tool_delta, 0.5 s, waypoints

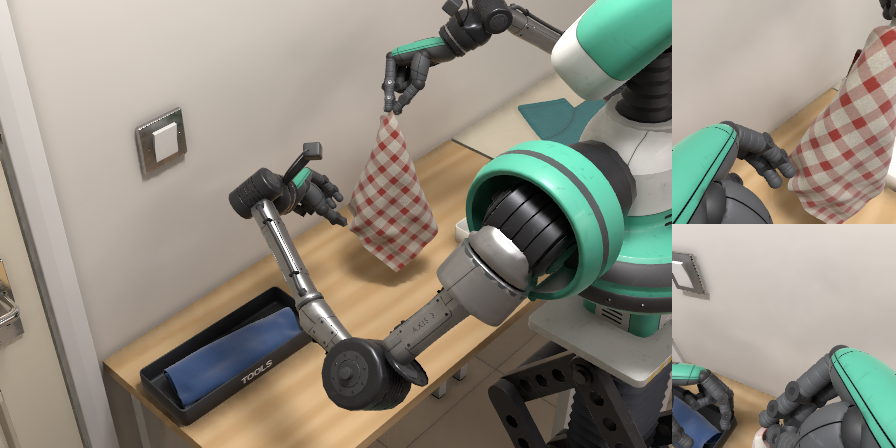R 71 866 1404, -35 77 -53, -81 3 58, 0, tips 16 40 122, 27 48 125, 5 40 122, -10 43 56, -22 42 51. L -26 1001 1303, 65 74 14, 21 0 -98, 41, tips 15 -19 124, 24 -75 125, 6 -75 125, -10 -40 66, -21 -39 60. Base. Camera 1227, -2 62 78, 100 3 0

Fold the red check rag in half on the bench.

R500484505524495463500t502516493i494489495m500496497r500500500l500500500 L506495508495500506501t500500500i500500500m500501500l499500500
